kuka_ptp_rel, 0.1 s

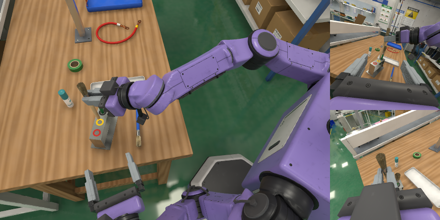R joints 106 -22 87 52 -112 -65 86, 604 284 245, 82 37 -43, 41 -91 0, 14. L joints 23 0 -124 135 23 132 -77, 429 384 224, 87 -48 -7, -47 -87 12, 94. Torso joints 590. Camera 255 409 750, 28 -40 -87, -78 -63 3

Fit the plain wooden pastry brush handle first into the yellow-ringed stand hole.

R: PTP_REL {A1 -0.08, A2 0.24, A3 -0.39, A4 0.59, A5 -0.23, A6 0.03, A7 0.60}
R: GRIP(0.3)
L: PTP_REL {A1 0.00, A2 0.02, A3 0.07, A4 0.00, A5 0.05, A6 0.04, A7 -0.01}
